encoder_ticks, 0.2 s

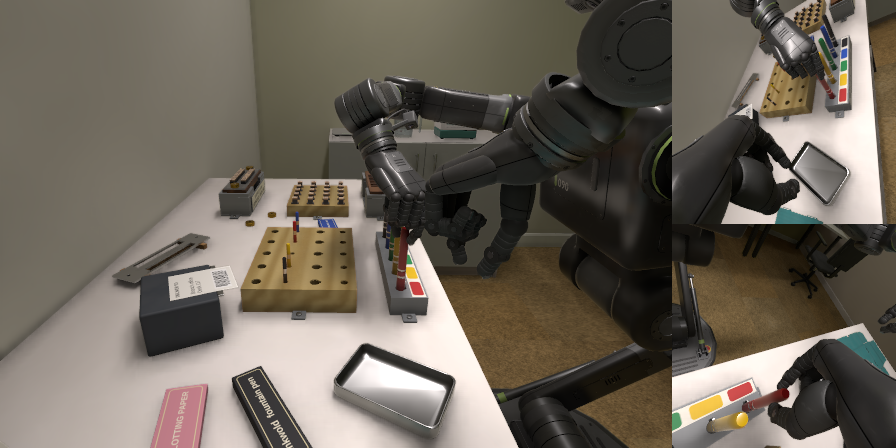R joints 107 17 -91 89 128 -71 -60, 412 59 143, 1 -1 -100, -61 79 -1, 7, tips 16 32 124, 16 62 126, 6 45 62, -10 43 56, -22 41 51. L joints 81 83 -43 120 112 -79 -15, 386 300 224, 0 0 -100, -58 81 0, 6, tips 15 -32 124, 15 -61 125, 6 -44 74, -10 -40 66, -21 -39 60. Torso joints 180. Base. Camera 522 641 402, 1 -92 -39, -100 -1 1
3267,2237,1010,3066,3503,1245,1365,7,16,32,124,16,62,126,6,45,62,-10,43,56,-22,41,51,2964,2997,1559,3414,3328,1146,1881,6,15,-32,124,15,-61,125,6,-44,74,-10,-40,66,-21,-39,60,180,0,0,2048

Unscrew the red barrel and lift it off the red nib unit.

3345,2306,924,3207,3411,1469,1703,8,16,32,124,15,63,125,6,45,63,-10,42,56,-22,41,53,2962,2998,1558,3413,3327,1147,1879,6,15,-32,125,15,-61,126,6,-43,74,-10,-40,67,-21,-39,60,180,0,0,2048
